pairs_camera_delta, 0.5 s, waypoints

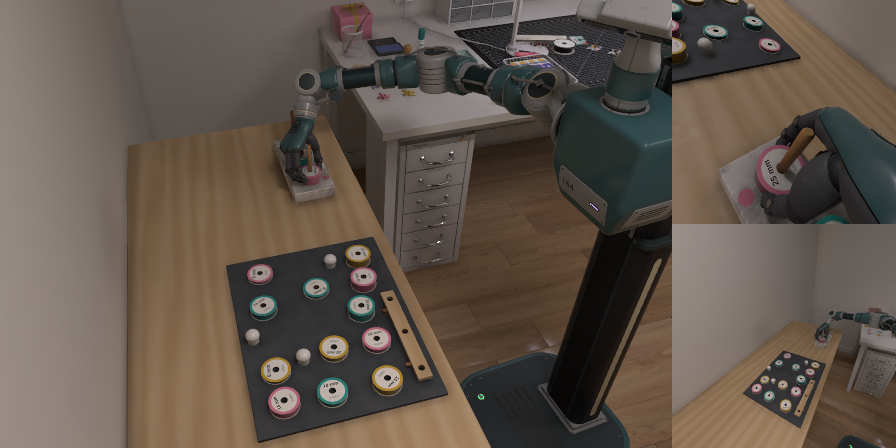R -67 -132 1541, 28 85 45, -64 51 -58, 49, tips 15 13 124, 24 77 125, 6 78 125, -10 42 56, -22 41 51. Base. Camera 948, -3 -76 -64

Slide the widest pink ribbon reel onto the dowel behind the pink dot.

position x=+0 y=+3 z=+1 rotation rx=+0.0 ry=+0.4 rz=+0.3 grip=-2 thumb thumb_x=-1 thumb_y=-1 thumb_z=+0 index index_x=+0 index_y=+0 index_z=+0 middle middle_x=+0 middle_y=+0 middle_z=+0 ring ring_x=+0 ring_y=+0 ring_z=+0 little little_x=+1 little_y=-1 little_z=+1 | base forward=+0 left=+0 turn_left=+0.0
